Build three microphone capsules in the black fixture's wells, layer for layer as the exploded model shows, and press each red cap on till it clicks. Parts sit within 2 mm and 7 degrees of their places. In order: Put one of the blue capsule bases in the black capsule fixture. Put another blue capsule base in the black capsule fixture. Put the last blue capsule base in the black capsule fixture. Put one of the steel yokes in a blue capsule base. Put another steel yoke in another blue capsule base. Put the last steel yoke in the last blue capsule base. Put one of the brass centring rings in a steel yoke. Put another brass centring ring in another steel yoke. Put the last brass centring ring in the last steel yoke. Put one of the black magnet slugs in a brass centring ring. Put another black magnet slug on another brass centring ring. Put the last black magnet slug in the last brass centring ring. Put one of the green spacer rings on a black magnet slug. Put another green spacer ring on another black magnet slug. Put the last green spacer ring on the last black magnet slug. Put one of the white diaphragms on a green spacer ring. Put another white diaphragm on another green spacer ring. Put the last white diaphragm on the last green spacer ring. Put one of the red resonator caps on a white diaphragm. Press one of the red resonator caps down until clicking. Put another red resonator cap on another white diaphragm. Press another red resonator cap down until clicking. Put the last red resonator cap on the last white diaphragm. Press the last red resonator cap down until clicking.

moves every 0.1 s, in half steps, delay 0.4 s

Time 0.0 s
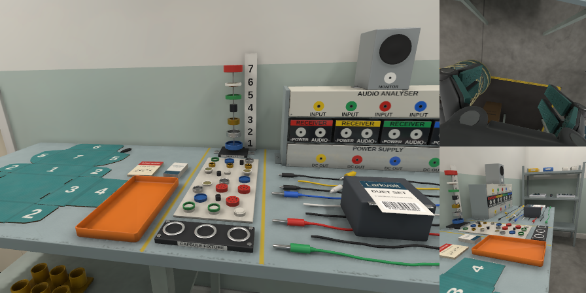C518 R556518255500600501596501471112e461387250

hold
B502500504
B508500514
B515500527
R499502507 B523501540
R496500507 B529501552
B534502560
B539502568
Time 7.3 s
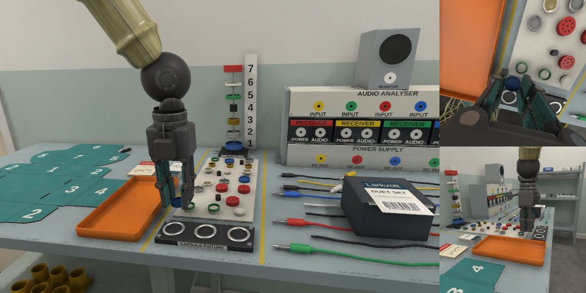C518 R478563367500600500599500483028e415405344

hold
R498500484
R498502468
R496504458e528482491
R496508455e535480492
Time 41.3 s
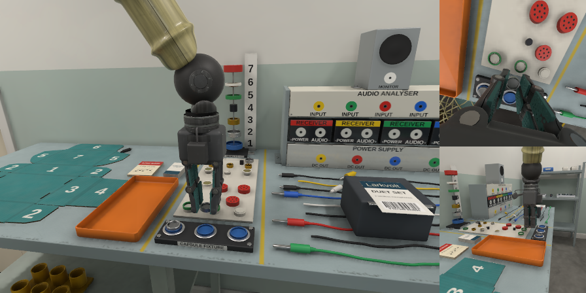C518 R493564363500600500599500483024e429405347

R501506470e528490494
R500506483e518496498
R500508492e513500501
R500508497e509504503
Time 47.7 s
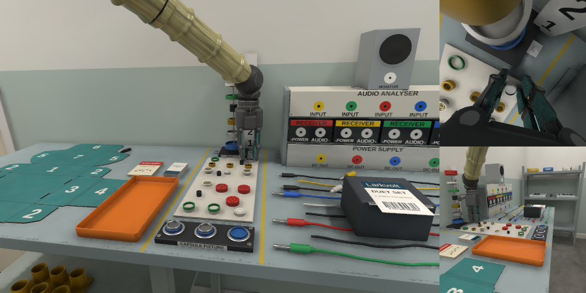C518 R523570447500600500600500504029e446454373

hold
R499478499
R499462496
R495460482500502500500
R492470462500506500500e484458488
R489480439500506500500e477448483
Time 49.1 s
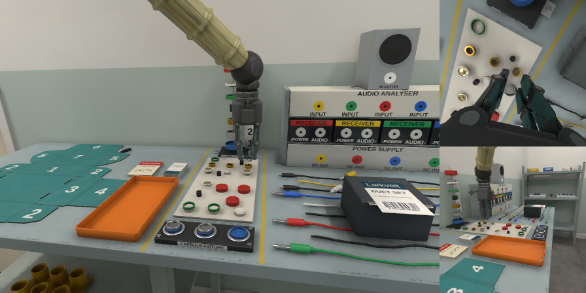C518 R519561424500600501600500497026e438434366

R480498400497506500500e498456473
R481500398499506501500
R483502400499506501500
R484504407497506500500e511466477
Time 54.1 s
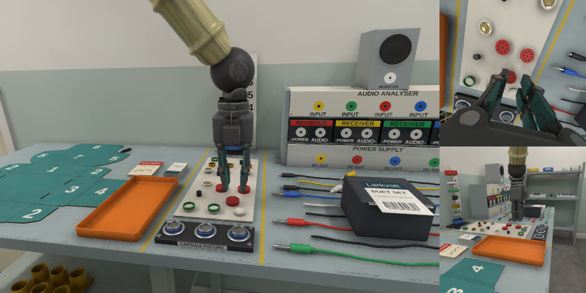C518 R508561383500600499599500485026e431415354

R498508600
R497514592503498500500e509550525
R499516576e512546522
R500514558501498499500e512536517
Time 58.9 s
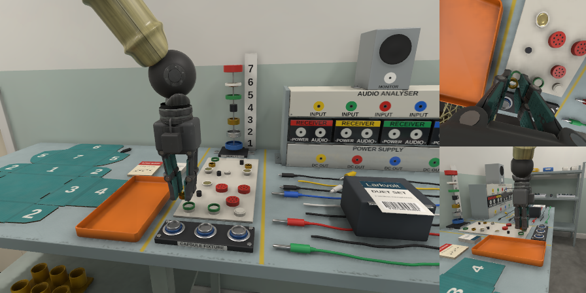C518 R479562371500600500599500483018e413407345

hold
R500500500
hold
hold
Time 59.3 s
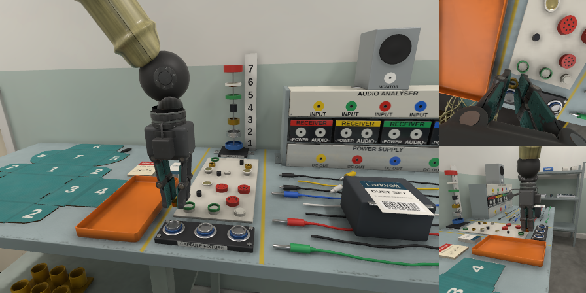C518 R477562366500600500599500483018e414405344

R500500486
R499500472
R499502460
R499504455
R499506460
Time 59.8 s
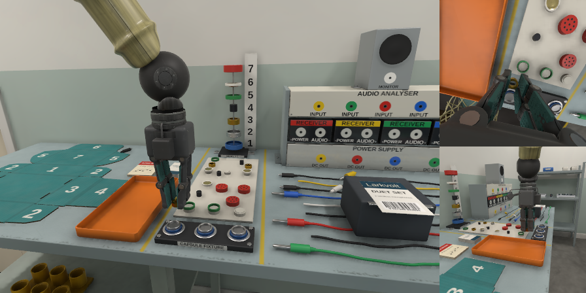C518 R477562366500600500599500483018e414405344

R499508469
R500508483e525492500
R500506492e521496501
R500506497e510502504
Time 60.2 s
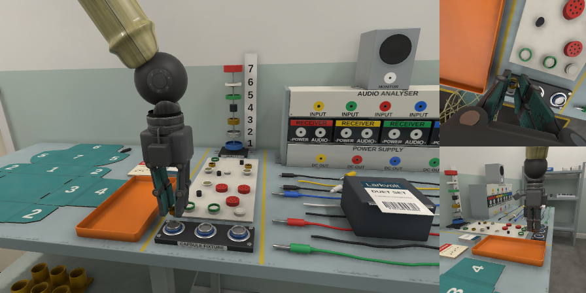C518 R477563359500600500599500483018e417402342

R500508500e506504506
R499508501e509504506
R500508500e507504504
Re503502503
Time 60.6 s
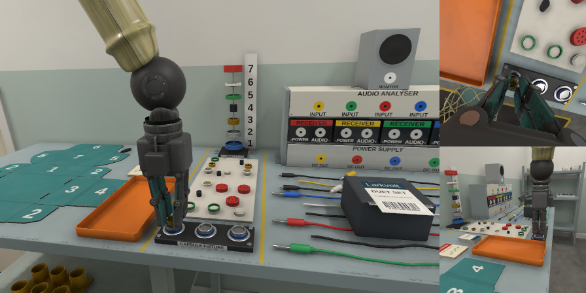C518 R477565354500600500599500483018e423401342

hold
hold
hold
R500500500500500500505
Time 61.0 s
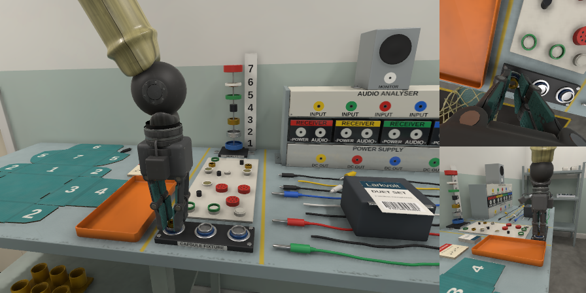C518 R477567354500600500599500483018e424402343

hold
hold
hold
hold
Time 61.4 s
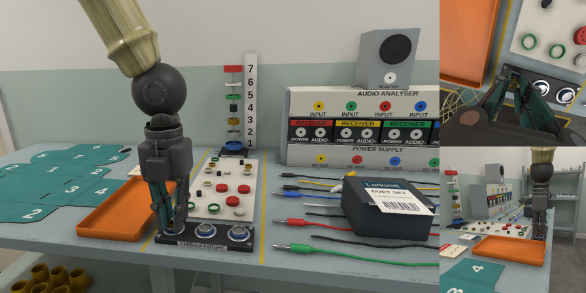C518 R477567354500600500599500483018e424402343

hold
R500484500
R500472503500500500503
R507474515500494500500
R516484532500486500500
R532492553500482500500
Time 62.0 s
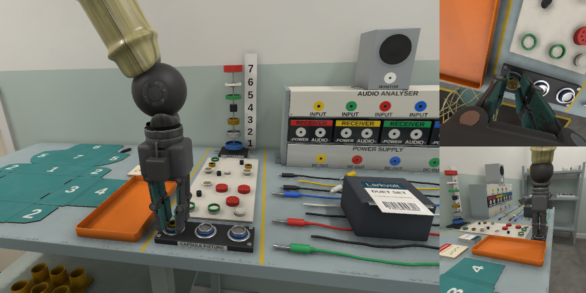C518 R477567354500600500599500483023e424402343

R541494570500482500500
R544494581500482500500e510528527
R547496587500482500500e522530529
R551500588501482499500
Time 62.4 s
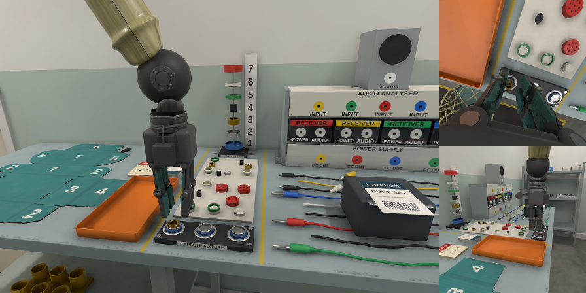C518 R480562359500600500599500490026e420401342

R551502588501484499500
R548500588503484500500
R548498588503482500500e536534529
R551500588500482500500e539536529
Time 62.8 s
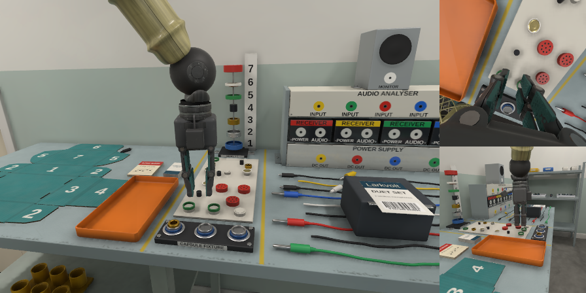C518 R490561377500600499600500503026e422407348

R551502588500482500500
R550502590503482500500
R550502590503482500500
R547508584501484499500e546546527
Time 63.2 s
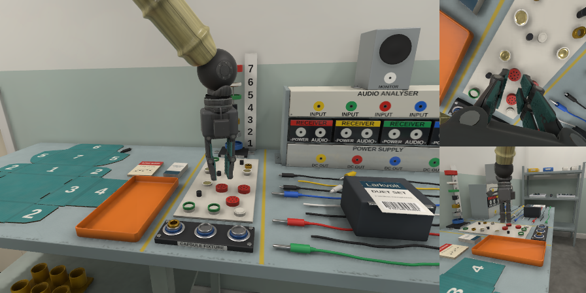C518 R501561397500600500599500517026e427416355

R542514577501484499500
R534516563503482500500
R525514546503482500500
R515510531503488500500
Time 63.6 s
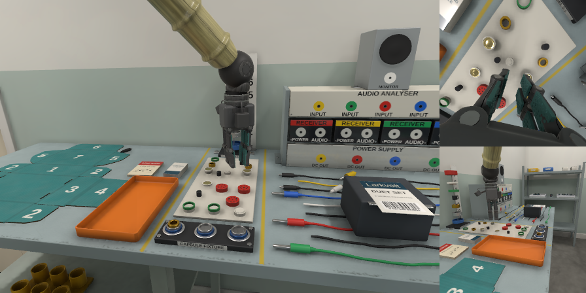C518 R513561416500600499595501530026e435426362

R509506517503492500500
R504502507
R501500501500498500500
hold
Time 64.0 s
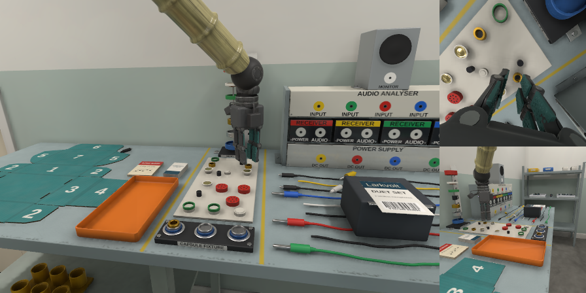C518 R520565429500600500591500541026e444436367

R497498500
hold
hold
hold
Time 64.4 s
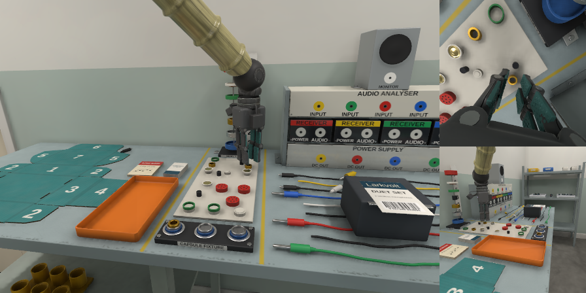C518 R521566430500600500590500544026e446438367

R499506499500500500497
R499514499
R500518500
R500516500
hold
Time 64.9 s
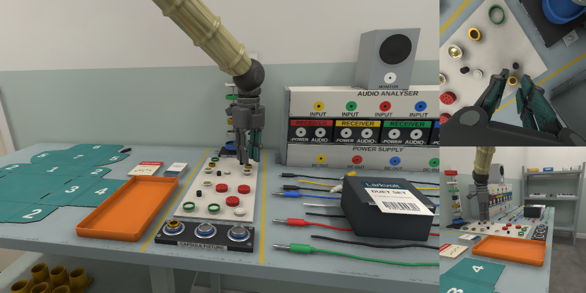C518 R520566431500600500590500544026e446438367

R499502499
R499498499501500499493
hold
hold
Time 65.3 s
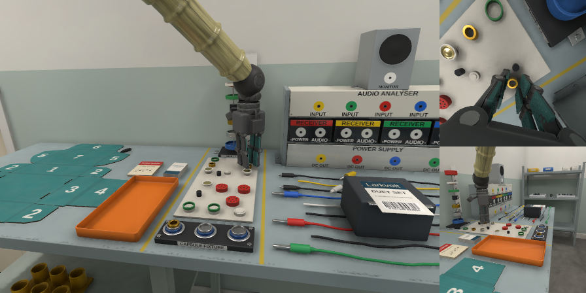C518 R521569431500600500590500544023e446440368

hold
hold
hold
R497480500e503484494
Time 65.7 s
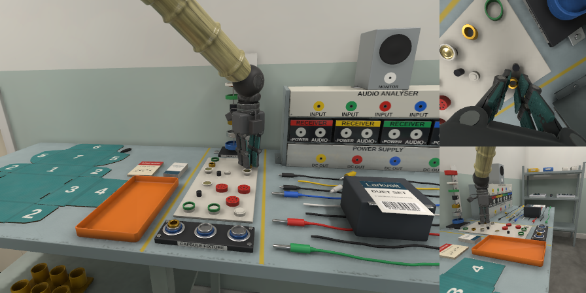C518 R521569431500600500590500544018e446440368

R497462497500502500500
R493460482500508500500
R484472465500516500500
R476482447500520500500
R470488430500520500500e468456478
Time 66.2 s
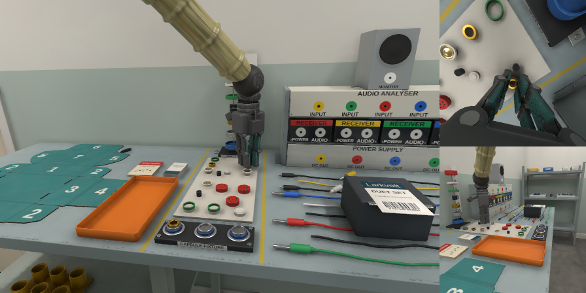C518 R520568431500600500590500544018e446439368

R466490417500520500500e468452475
R463492412500520500500e467454474
R462496410497520500500e467458474
R462498407497520500500
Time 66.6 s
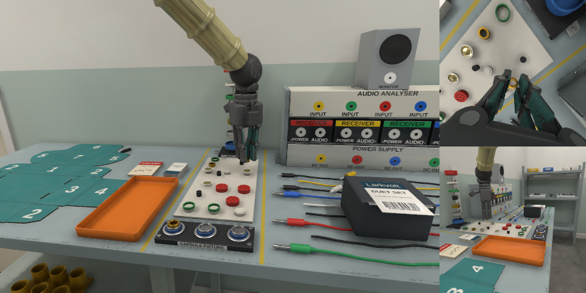C518 R517562424500600501594500535018e441432365

R462498407500518500500
R462498407500518500500
R462498410499520501500e480464475
R462500410497520500500e484464473
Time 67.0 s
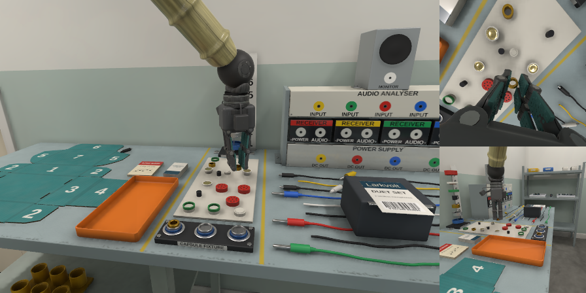C518 R510561405500600501598500520018e434421359

R466502414497520500500
R467504421499520501500
R472504437500520500500
R478504451500518500500e496486487
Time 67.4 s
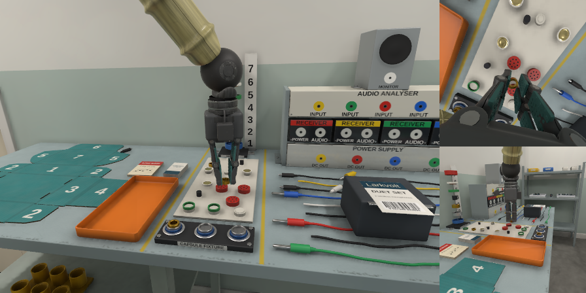C518 R501561385500600501600500506018e429412353

R487504468497514500500e498492493
R494502480499510501500e497498497
R497500492e494500500
Re497500500
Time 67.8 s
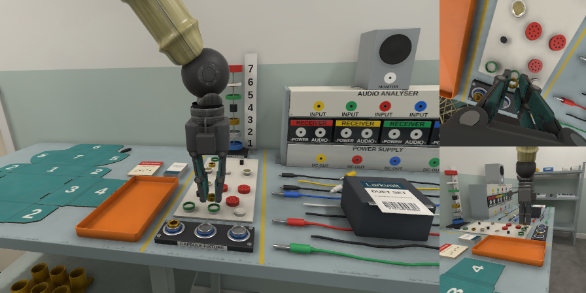C518 R494562369500600501600500490018e427406348

hold
hold
hold
R500500486
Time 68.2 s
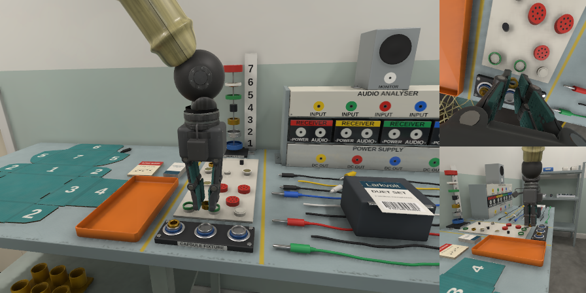C518 R493562364500600501599500483017e427405347

R498500470
R498502459e524482490
R499504455e530482490
R499506460e530486492
R499508472499500499500e525490494
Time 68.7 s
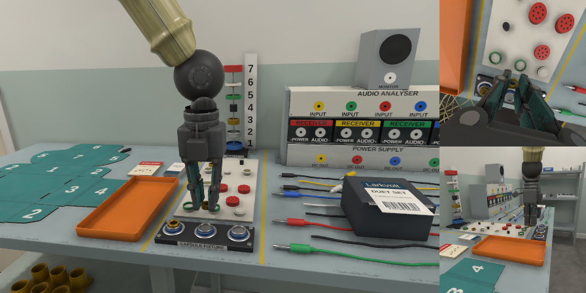C518 R493562363500600500599500483017e427405346

R500508483e518496498
R500508492e511502503
R500508497
R499508499
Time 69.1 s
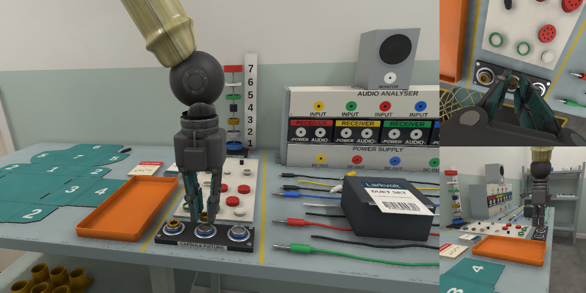C518 R492563354500600501599500483017e433401344

R500508500
R500506500
R500504500
hold
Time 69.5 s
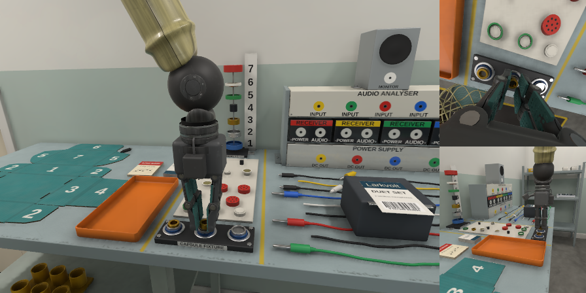C518 R492565352500600500599500483017e437401344

hold
R499500499500500500505
hold
hold
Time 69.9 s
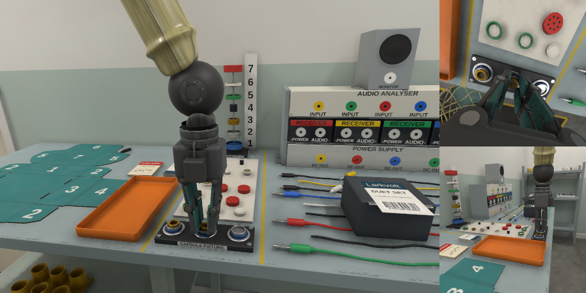C518 R493567352500600500599500483017e438402345

hold
hold
hold
R500486500
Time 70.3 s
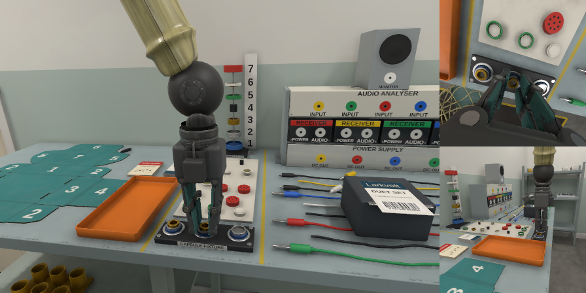C518 R492567352500600500599500483023e438402345

R500474503500500500503
R497474517
R498482537
R501490559500498500500e461520512
R501494576e464526518
R500496589500498500500e461534523
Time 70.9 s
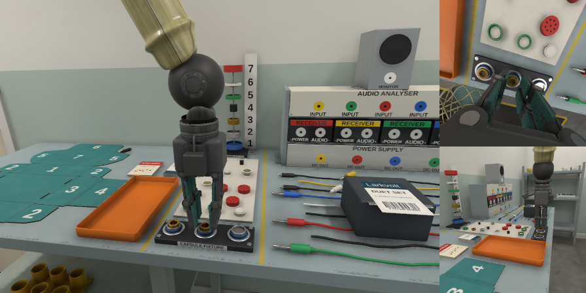C518 R493563352500600500599500483026e435401344

R499498596e462540525
R497500598500498500500e471542525
R499500596
R500500598503498500500
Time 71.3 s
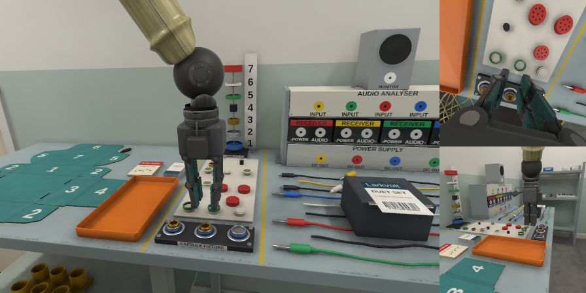C518 R493561366500600500599500484026e426405346

R499500599e491540524
R499500599501498501500e496540524
R502500596501496501500e499542524
R500502598e502544524
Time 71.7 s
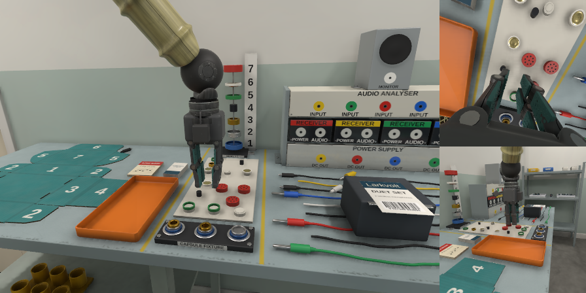C518 R493561387500600499599500485026e418415352

R500504598e506546525
R500508592501498499500e510546527
R500512583
R498516568503498500500
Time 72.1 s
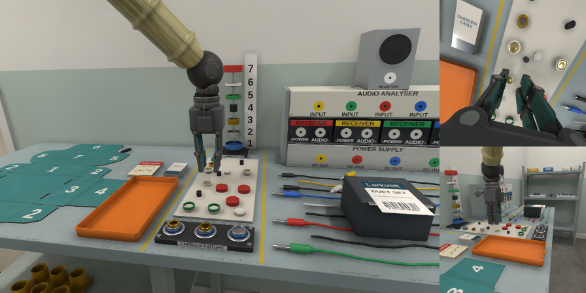C518 R493561409500600499599500487026e416424358

R500516552
R501512534
R500506520
R499502507500498500500
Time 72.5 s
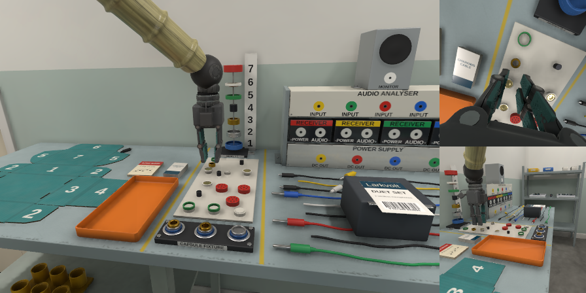C518 R493563428500600499599499489026e417435364

hold
hold
hold
hold
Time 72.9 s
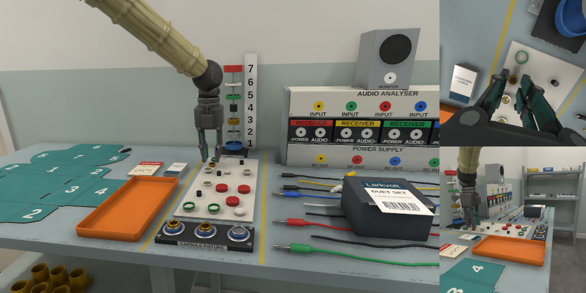C518 R493566435500600500599500489026e419441367

R501508499501500501497
R501518499e511504503
R501520499e509506503
R500514500e503506503
R497506500e500504503
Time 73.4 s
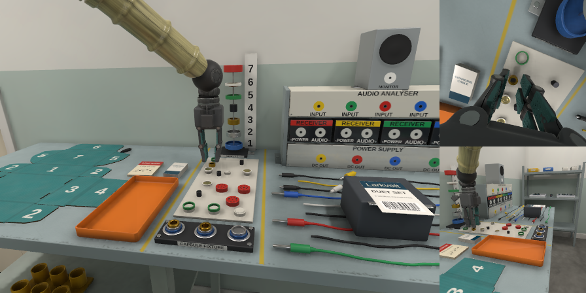C518 R493566435500600500599500490026e419442367

R499502499e499504501
hold
hold
R499498501501500499493
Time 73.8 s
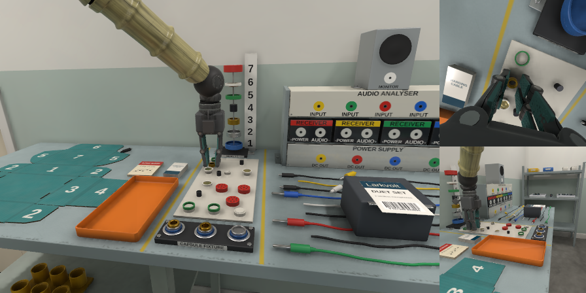C518 R493569435500600500599500490023e421443367

hold
R499498499
hold
hold
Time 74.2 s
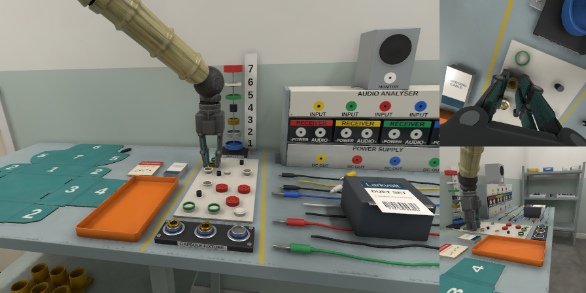C518 R493570435500600500599500490023e421444368

hold
R499480499
R500462497e498476490
R503460483500502500500e498468487
R506472462e497466486
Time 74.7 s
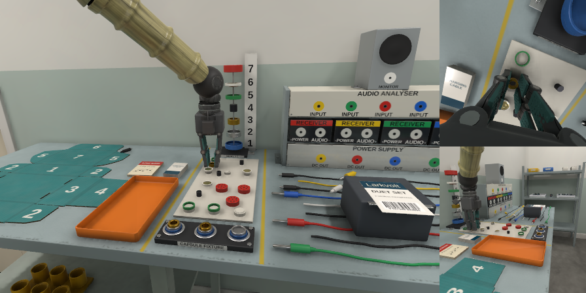C518 R493570435500600501599500490018e420444367

R512482439e497462483
R516488421500502500500e500458480
R518490409e504454479
R519492402497502500500e510454479
